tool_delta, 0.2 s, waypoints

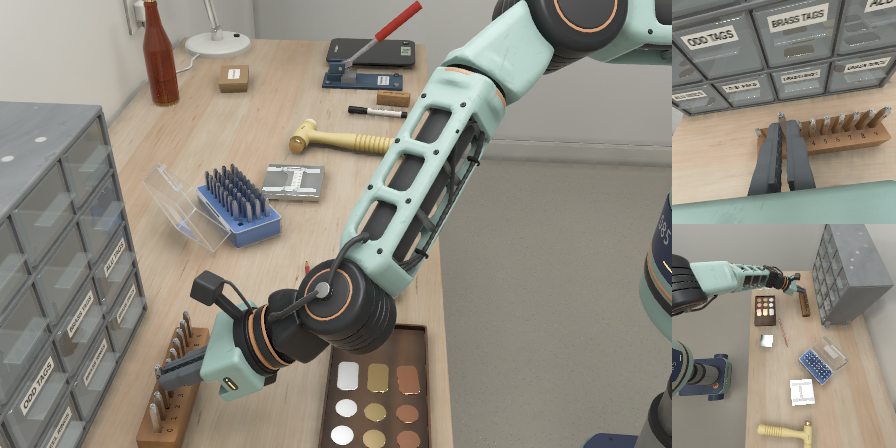R -189 529 465, -87 50 5, 5 -1 100, 5. Camera 597, 0 57 82, 100 0 0

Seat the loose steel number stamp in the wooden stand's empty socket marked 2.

R495500503500500500495
